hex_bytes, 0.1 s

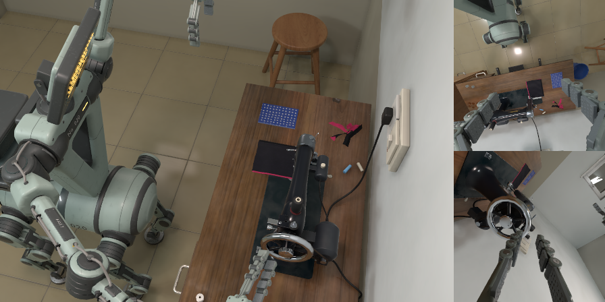R 89 984 418, 41 7 91, -47 -84 27, 29. L -61 734 933, 0 100 0, 23 0 97, 116. Camera 1978, 0 80 60, 100 0 0

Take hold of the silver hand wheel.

7E87EC8487CA7E591CC008007FF800800800800000
